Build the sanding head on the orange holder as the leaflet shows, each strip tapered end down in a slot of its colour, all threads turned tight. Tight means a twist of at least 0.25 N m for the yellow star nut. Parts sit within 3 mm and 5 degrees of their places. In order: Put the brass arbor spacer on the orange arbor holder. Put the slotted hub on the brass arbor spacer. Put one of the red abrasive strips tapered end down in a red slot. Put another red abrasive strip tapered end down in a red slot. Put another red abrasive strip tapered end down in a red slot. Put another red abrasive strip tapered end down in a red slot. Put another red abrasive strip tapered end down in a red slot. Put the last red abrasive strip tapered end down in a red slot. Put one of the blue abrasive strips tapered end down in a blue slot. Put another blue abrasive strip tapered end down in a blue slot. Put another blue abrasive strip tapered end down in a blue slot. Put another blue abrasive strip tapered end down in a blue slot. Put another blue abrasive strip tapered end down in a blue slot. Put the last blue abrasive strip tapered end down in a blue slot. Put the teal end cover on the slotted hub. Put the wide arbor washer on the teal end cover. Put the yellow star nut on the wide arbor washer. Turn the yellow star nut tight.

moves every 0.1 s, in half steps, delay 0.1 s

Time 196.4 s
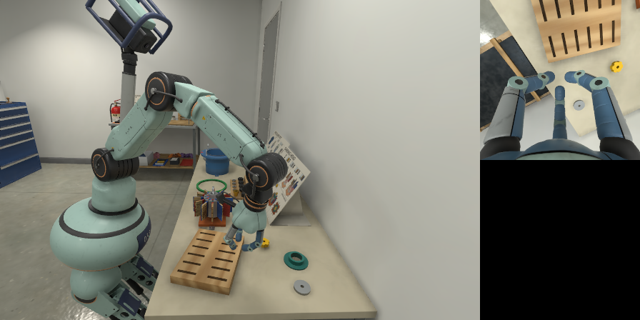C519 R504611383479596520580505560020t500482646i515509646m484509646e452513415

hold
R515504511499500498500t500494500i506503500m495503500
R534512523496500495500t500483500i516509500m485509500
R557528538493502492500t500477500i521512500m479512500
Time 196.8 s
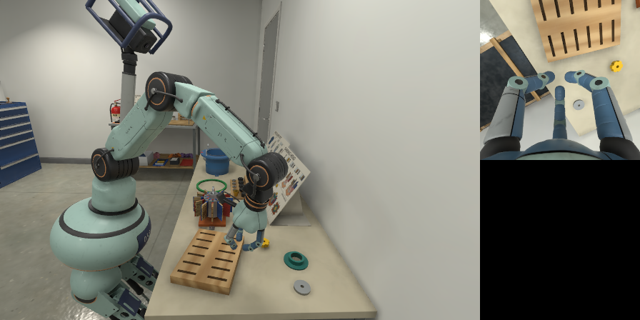C519 R506612385480596520580504560025t500479646i517510646m482510646e454513417

R576544550491502492500
R587554557489502491500t500490500i510506500m490506500
R590558560491502489500
R592560563489502488500
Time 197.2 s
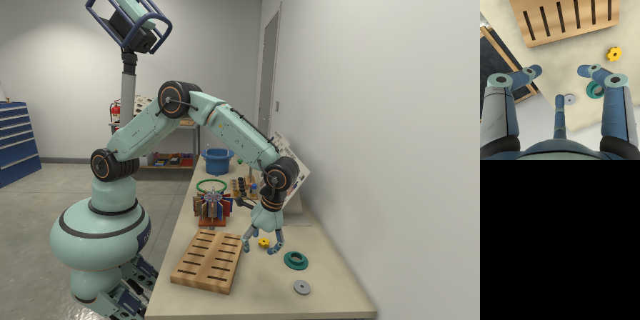C519 R523622396486598513581504558067t500458646i536521646m464521646e463522422

R592560563489502488500
R591560561489502488500
R588558558489502488500
R580552552492500488500
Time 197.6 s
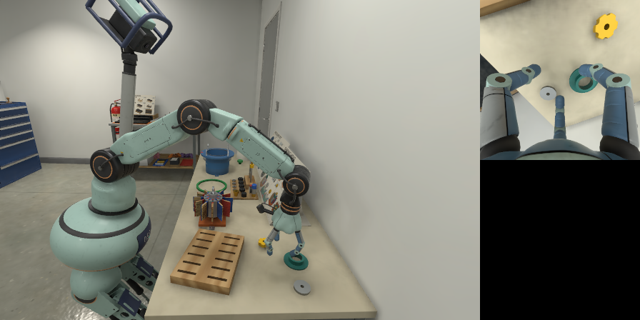C519 R541633408493600506582503557068t500458646i536521646m464521646e471531427

R568544544494500490500
R549532532493502492500
R531520520
R516510510499500496500
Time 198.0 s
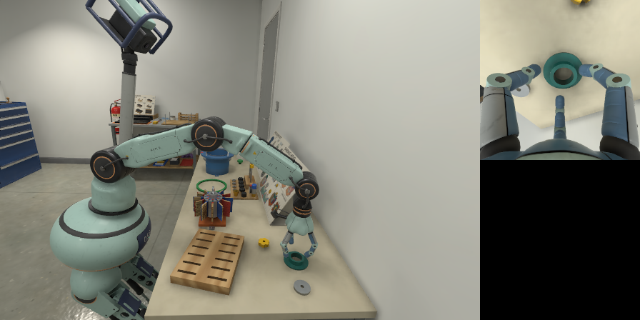C519 R556643417498600500582501557068t500458646i536521646m464521646e478544432

hold
hold
R500508497
R502518493
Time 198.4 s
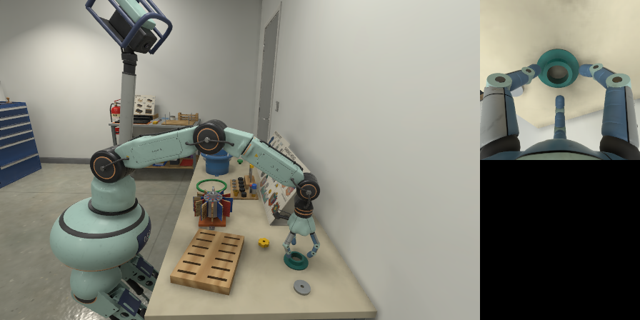C519 R558645419500600500582500557068t500458646i536521646m464521646e479546433

R502526493
R499528496t500505500i496498500m504498500
R499522498
R500514500m504498500
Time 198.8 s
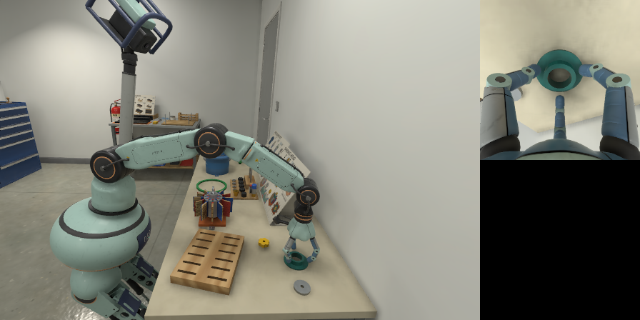C519 R558650417500600500582500557068t500458646i536521646m464521646e480549432

R500508500t500505500i496498500m504498500
R500504500t500505500i496498500m504498500
Rt500505500i496498500m504498500
Rt500499500i496498500m504498500
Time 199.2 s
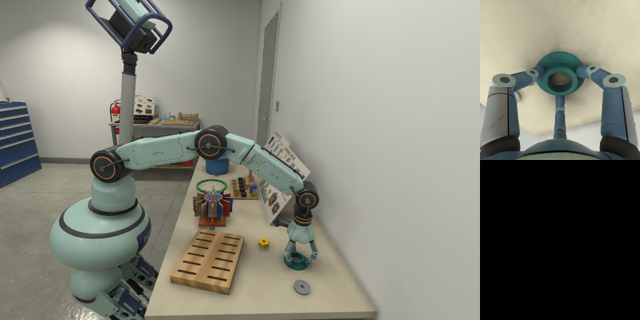C519 R558652417500600500582500557056t500465647i531518646m469518646e481551432

Rt500499500i501500500m504498500
Rt500503499i497498499m503498499
Rt500512497i488493496m511493496
Rt500518494i480488492m519489492
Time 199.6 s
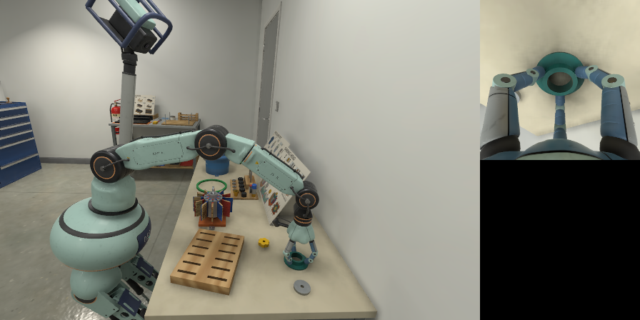C519 R558652417500600500582500557053t500465647i531518646m471517647e481551432

R500498500t500518494i478487491m522487491
R495480504
R487460509m521488491
R460444530
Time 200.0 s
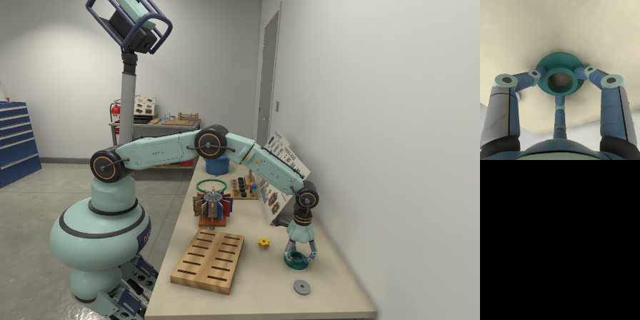C519 R557650418500600500582500557049t500468646i529517646m473516646e480549432

R431438552
R414438565
R406442569
R403444572
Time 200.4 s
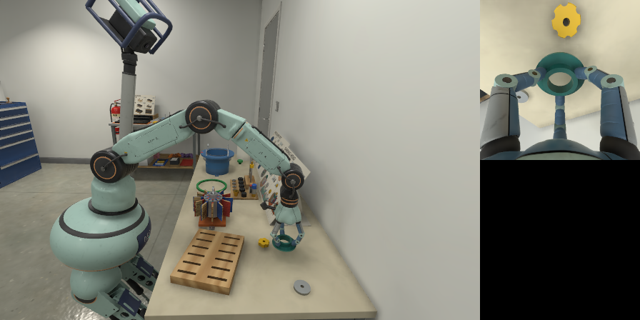C519 R544638427501600500582499557049t500468646i529517646m473516646e471528438

R403444572
R405444570
R406446572
R406446572
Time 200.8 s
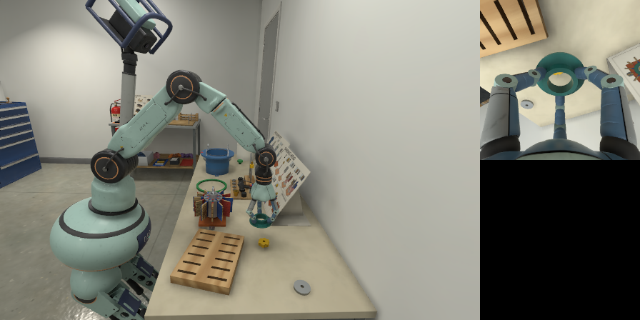C519 R523625443502600500582499557049t500468646i529517646m473516646e454508446

R405444570
R402444573
R403448572
R402456573
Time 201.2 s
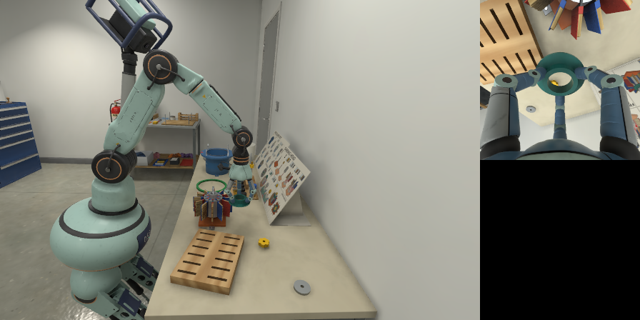C519 R502613459502600500582499557049t500468646i529517646m473516646e435494450

R403468574
R414488565
R431508552
R455524537
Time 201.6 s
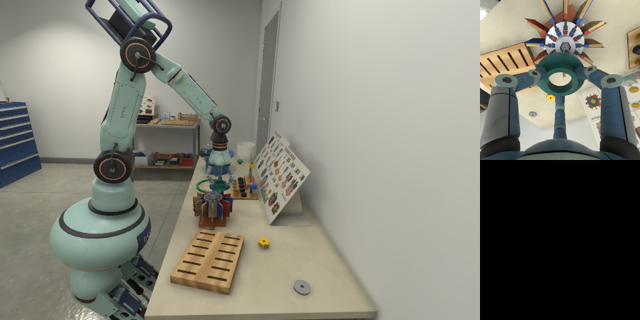C519 R481607474502600499582499557049t500468646i529517646m473516646e418488451

R477534520
R491538508
R497532503t500517494m521489491
R500518500
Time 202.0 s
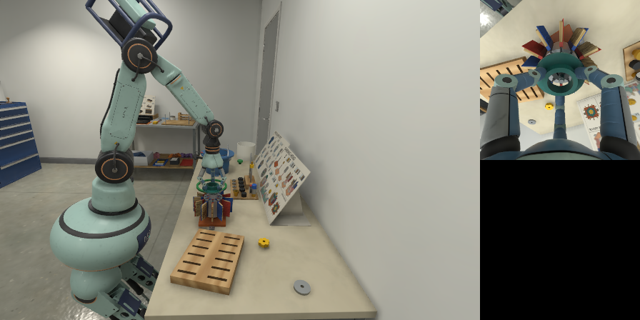C519 R475613479501600500582500557049t500468646i529517646m473516646e419488452

R500504500
R500500500
hold
hold
R504502502
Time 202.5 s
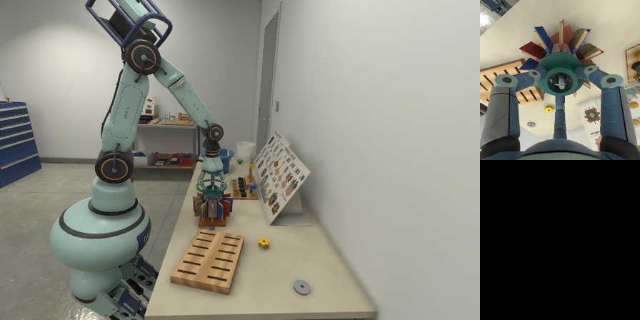C519 R475616479501600500582500557049t500468646i529517646m473516646e421489453

R507504502500500497500
R506504500
hold
hold
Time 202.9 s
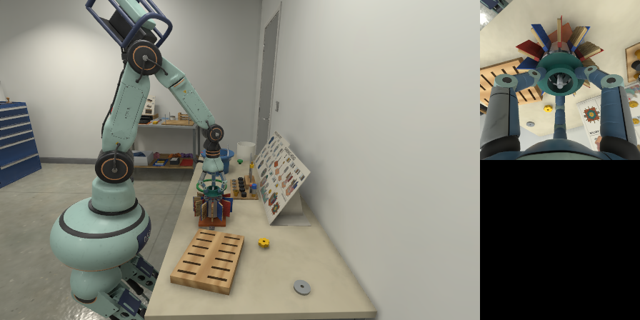C519 R476617479502600500582499557049t500468646i529517646m473516646e422489453

hold
R500502500
R500506500
R499510498
R500510497
R502510499499500498500m522490491
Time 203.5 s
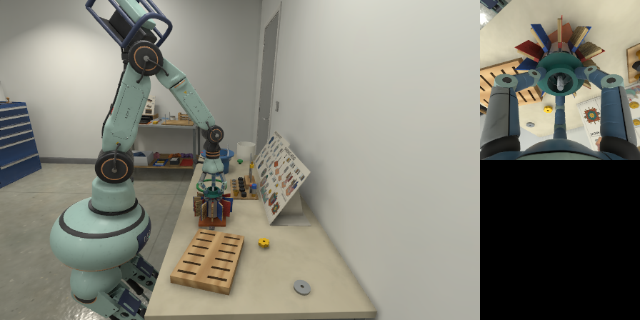C519 R476618479502600500582499557049t500468646i529517646m473516646e423489454

R500510500
R498512501t500514496i483490494m518492494
R500512500t500505499i493496498m507496498
R500510500t500499500i501500500m499500500
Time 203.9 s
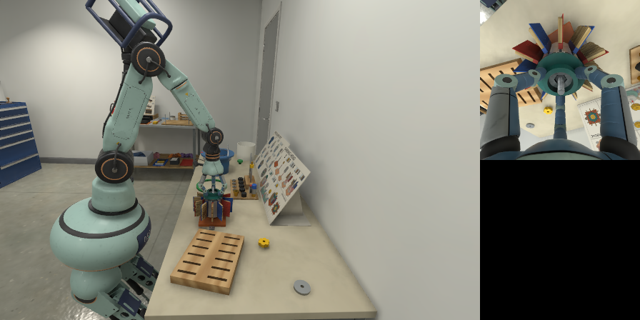C519 R476620479502600500582498557049t500468646i529517646m473517646e424490455

R500506500t500497500i502501500m497501500
Rt500495500i504502500m496502500
Rt500491500i507504500m492504500
Rt500493500
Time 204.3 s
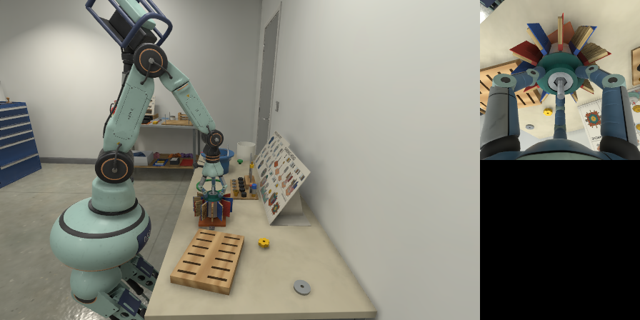C519 R476622479502600500582498557055t500464646i531518646m470518646e426491455

Ri504502500
Rt500497500i503502500m496502500
R500490500t500486500i512507500m487507500
R500476500t500485500i513508500m486508500
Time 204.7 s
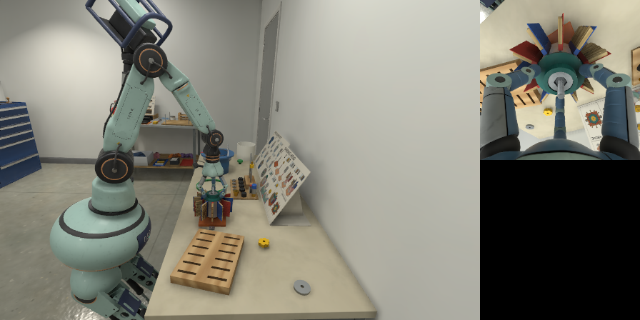C519 R476622479502600500582498557069t500457646i537521646m463521646e426491455

R500460500i511506500
R500450500
R500454500t500498500
R498468501
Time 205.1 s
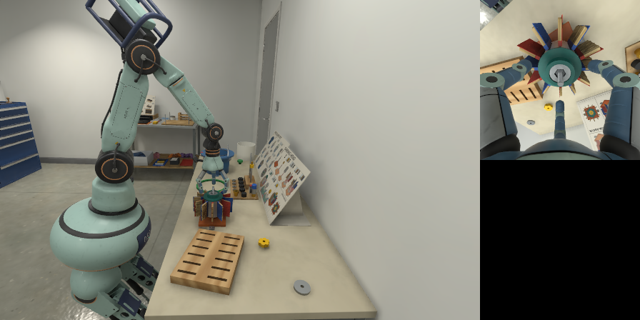C519 R476614479503600500582498557098t500443646i549529646m450529646e420488453

R500484500
hold
R500500500
hold
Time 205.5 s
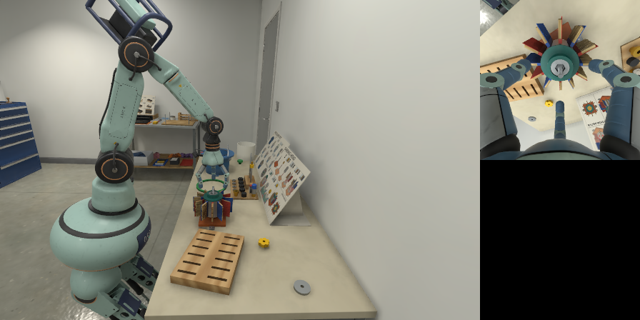C519 R476609479502600500582498557100t500442646i550529646m450529646e416487451

hold
Rt500497501i503502501m498501501
Rt500490502i509505502m492505502
Rt500483501i516509501m485509501
Rt500480500i517510500m483510500
Rt500488499i513507498m487508498
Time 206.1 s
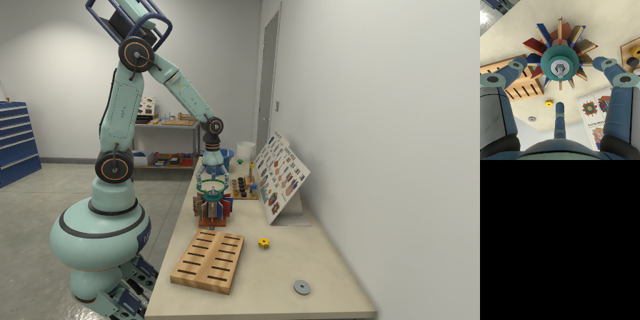C519 R476609479502600499582498557119t500433648i558534648m442533648e417487451

Rt500491499m493504499
Rt500496499i502501499
Rt500498499
R502500499t500504500i496498500m503498500
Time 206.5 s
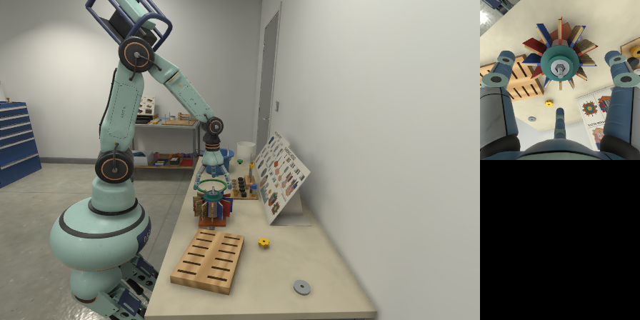C519 R476609479502600499582498557142t500417647i571540646m429541647e417487451

R508500491t500513500i489494500m511494500
R517500480t500512500i489494500
R529504469t500510500i490494500m509495500
R537510460t500506500i490494500m509495500
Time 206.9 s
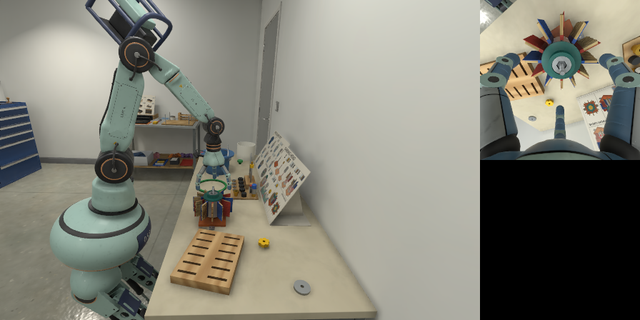C519 R477609477502600500582498557127t500428647i562535647m438536647e417487451

R546516449t500506500i490494500m509494500
R552520441500500500500t500505500i490494500m509495500
R555524438t500506499i490494500m509495499
R555524436t500507500i490494500m509495500
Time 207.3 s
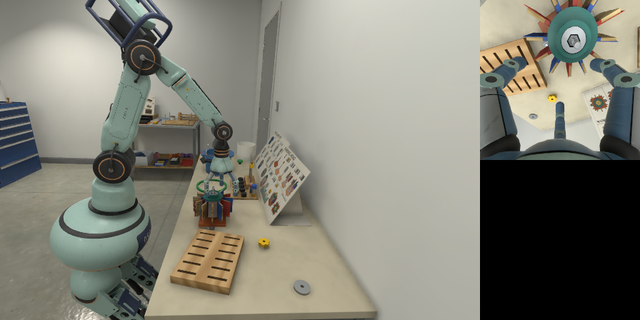C519 R487613466502600500582499557106t500436647i550529647m448530647e424490451

R557526434t500508500i489494499m510494500
R558526436t500509500i489494495m510494498
R558526436t500509500i490494491m510494495
R555526436t500509500i495497494m510494491
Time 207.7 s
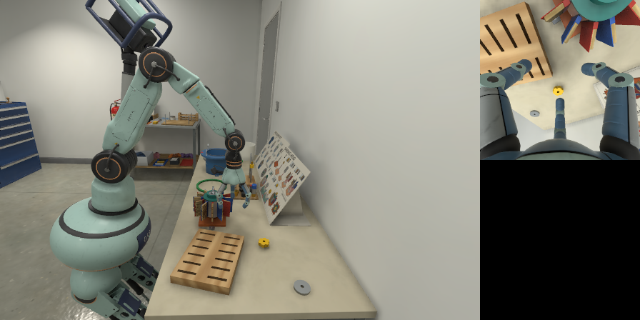C519 R502619450501600500582499557078t500446647i536521644m460523646e439497447

R555528436t500509499i496498494m505497494
R558530436498500501500t500511493m504497494
R558530436t500512490
R558528436t500506498i496498498m505497497
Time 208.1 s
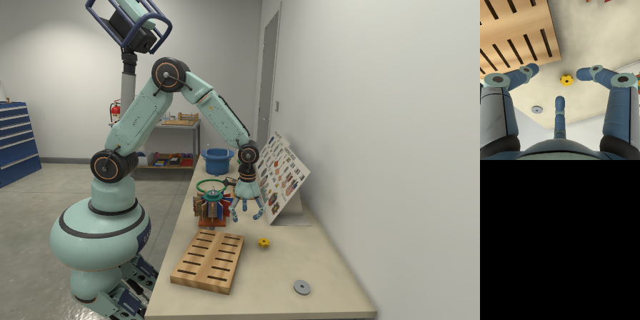C519 R512625438500600500582499557062t500457645i531518637m468519639e448503444

R558528436t500498502i500500499m501500499
R555530436t500501498
R557530434t500505497i497498499m503499499
R557528437t500501497i501500500m499501500
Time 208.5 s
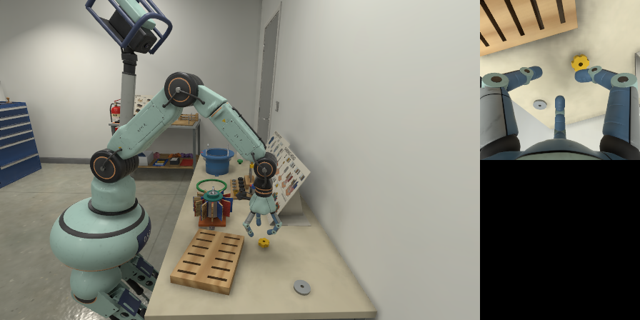C519 R525631423500600500582500557055t500461642i529517636m471517636e459513437

R557530437t500501497m499500500
R557530437
R558530436
R557528437
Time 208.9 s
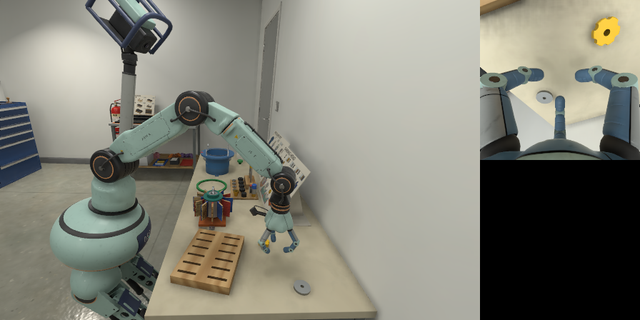C519 R538638409500600500582500557053t500465637i530517636m470517636e468526430

R551526442
R545524448
R540520457
R532518464
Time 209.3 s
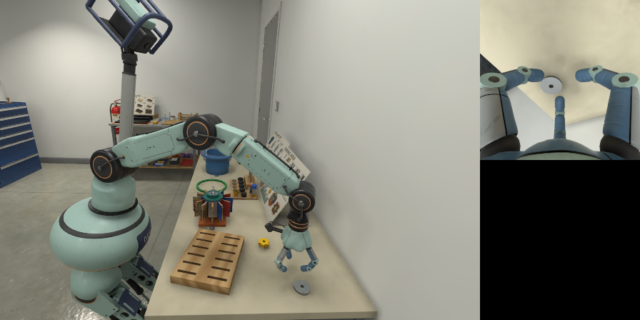C519 R549644396500600500582500557054t500465636i530517636m470517636e475542422

R526516472
R520512480500500500500
R509506489
hold
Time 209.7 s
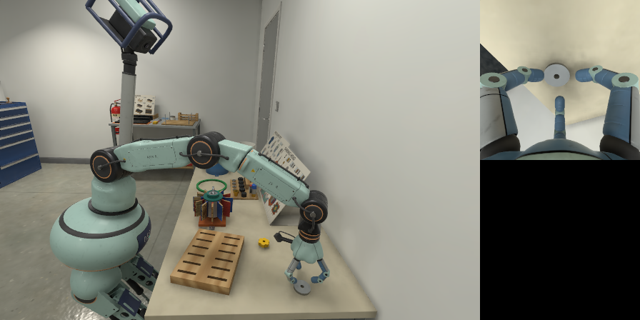C519 R555647390500600500582500557054t500465636i530517636m470517636e479555418

R500500500
hold
R500502500
R500512497
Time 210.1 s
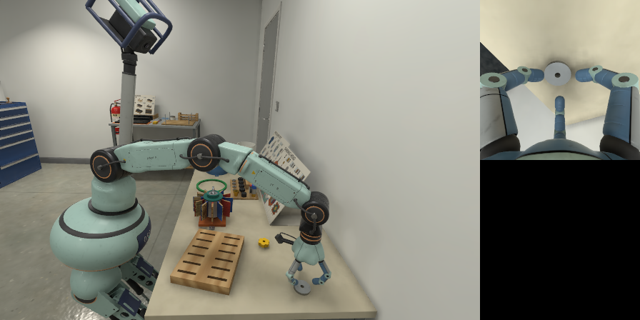C519 R555647389500600500582500557054t500465636i530517636m470517636e479555418

R499524493
R501534492
R502536496
R502532499
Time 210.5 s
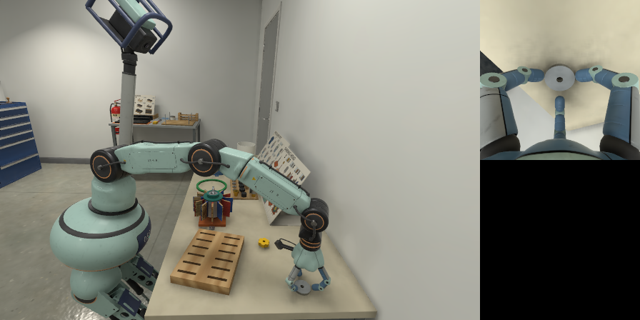C519 R555653388500600500582500557054t500465636i530517636m470517636e479559417

R500524500
R500514500
Rt500501500i497498497m503498497
Rt500504497i495498497m504498497
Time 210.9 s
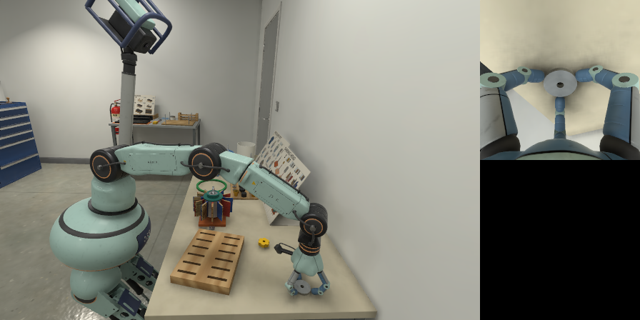C519 R555656388500600500582500557053t500465635i530517635m470517635e480562417

Rt500505498i499500500
Ri501501501m504498499
Rt500499502i498499500m501499500
Rt500502501i494497498m506497498
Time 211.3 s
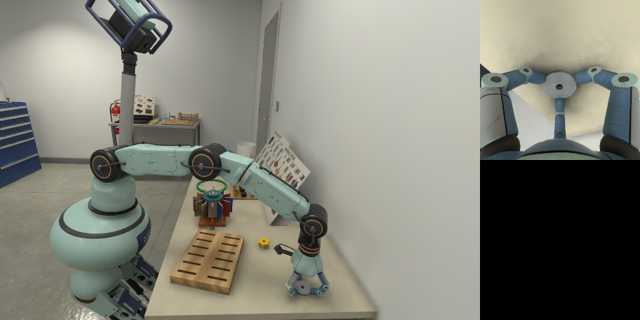C519 R555656388500600500582500557047t500469633i528516633m473516633e480562417

Rt500506499i489494495m510494495
Rt500508498i488494494m511494494
Rm510495495
Ri490495495
Rt500507499
hold
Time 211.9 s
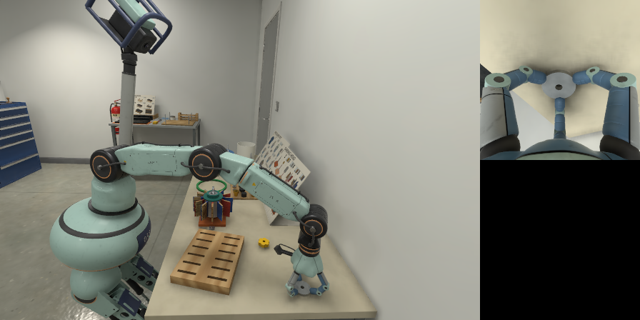C519 R555657388500600500582500557045t500469633i526514632m474515632e480562417

hold
R500486503
R497464505
R482440521
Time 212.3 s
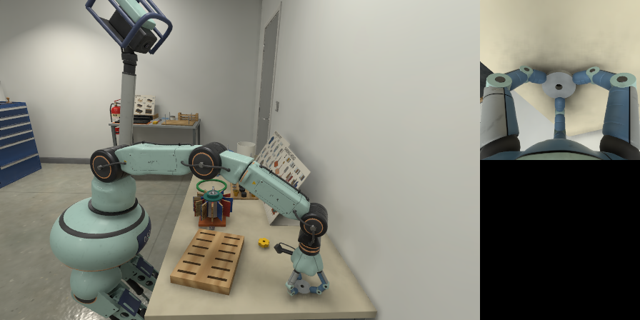C519 R555655388500600500582500557044t500469634i526514632m474515632e480561417

R462432544
R442436567
R428450585
R420456591
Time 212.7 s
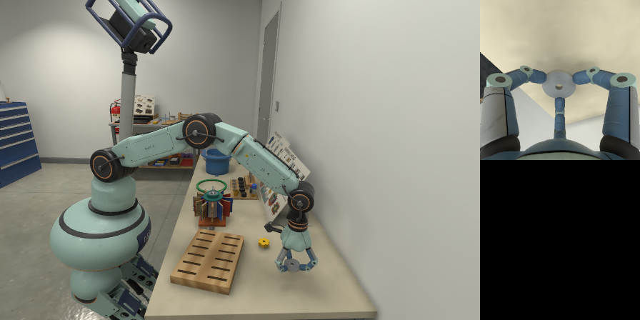C519 R544640402501600500582499557044t500469634i526514632m474515632e472533426

R419454592t500508496i490496496
R420454591
R420456591
R419456592
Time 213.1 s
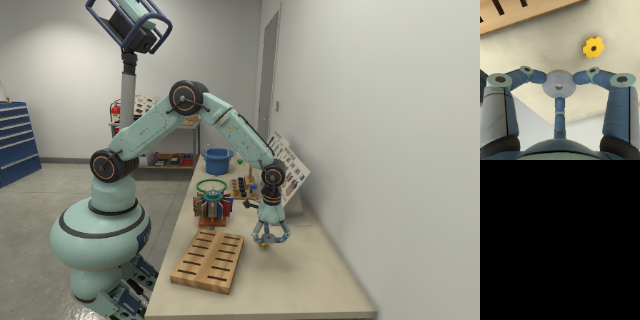C519 R528632419501600500582499557044t500469634i526515632m474515632e462517434

R420456591
R420456594
R423456591
R420456591
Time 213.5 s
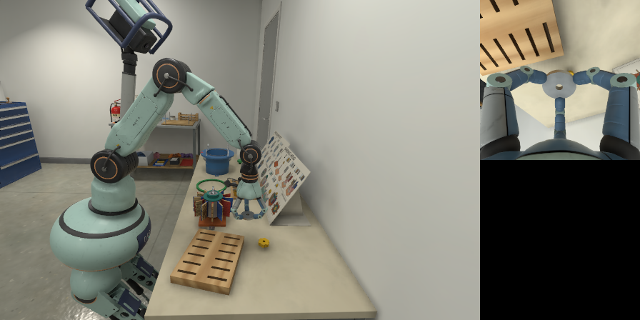C519 R510622440501600499582499557044t500470634i526515632m474515632e447502444

R420456591
R422456593
R423458591
R423466589i491495496m509494496
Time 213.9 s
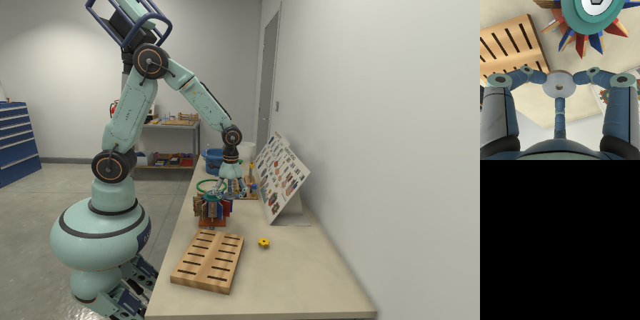C519 R493613459501600499582499557044t500470634i526515632m474515632e430492450

R425474587
R440492571
R457510554
R477522531
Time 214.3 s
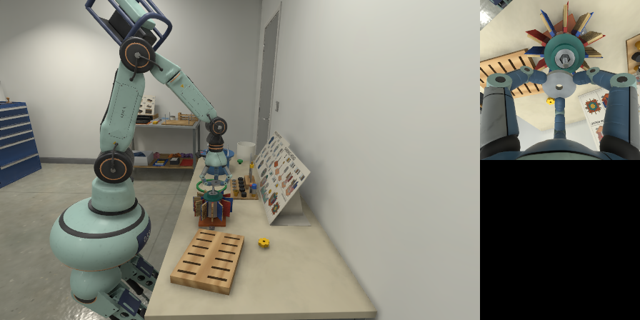C519 R478609476501600499582500557044t500470634i526515632m474515633e418488451

R489526515
R497518505
hold
hold
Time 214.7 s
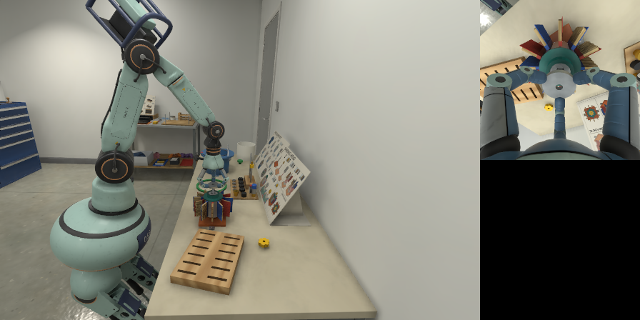C519 R476614479500600500582500557044t500470634i526515632m474515633e420488453

hold
R501498502
R503498503497500500500
R501498504
hold
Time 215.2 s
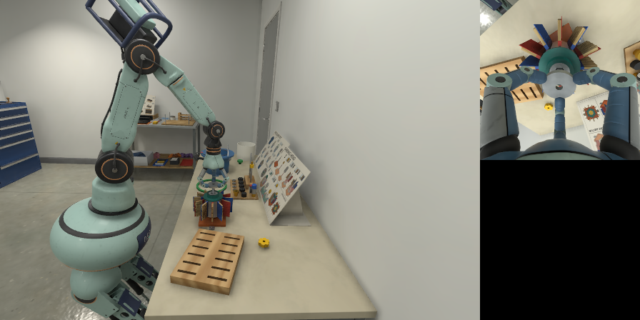C519 R476613479500600499582500557044t500470634i526515632m474515633e420489453

hold
hold
R502502499
R502506499
R500510500
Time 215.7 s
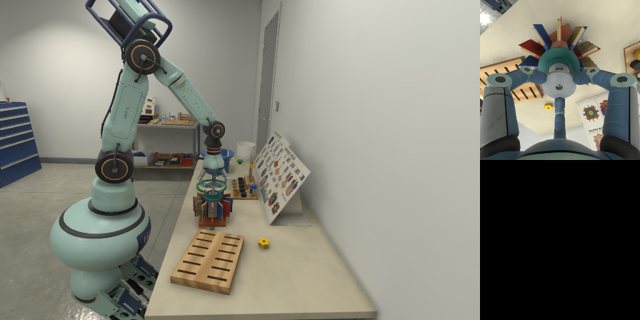C519 R476614480500600499582500557044t500470634i526515632m474515633e421489453

R499512498
R500512500
R500510500
R500510500
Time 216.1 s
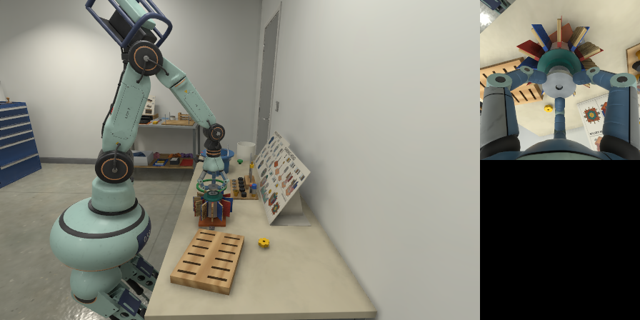C519 R476616480500600499582501557044t500470634i526515632m474515633e422489454

R500510500t500508496i491495497m509495497
R500510500
R500512500
R500512500
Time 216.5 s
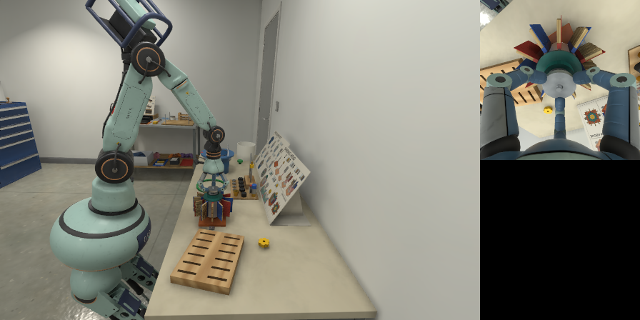C519 R476619480500600499582500557045t500470633i526515633m474515633e424490455

R500512500t500506496i493496497m507496497
R500510500t500502499i498499499m503498499
R500510500t500499500i501500500m499500500
Rt500497501i503502501m497502501
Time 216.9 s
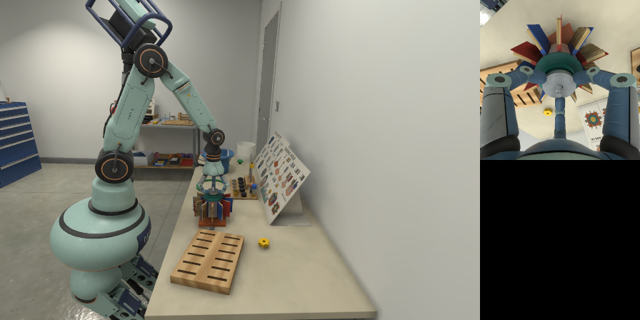C519 R476621480500600499582500557046t500469633i526515633m473516634e426491455

R500502500t500495503i504502503m496503503
Rt500493505i506504507m494504507
Rt500495505i504502505m496502505
Rt500495504i502501502m498500502
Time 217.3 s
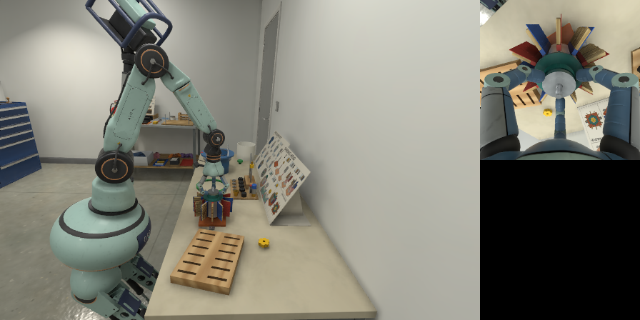C519 R476621480500600499582500557056t500466635i532518638m468519638e426491456

Rt500495503
Rt500496500m501499499
Rt500497500
Rt500501500
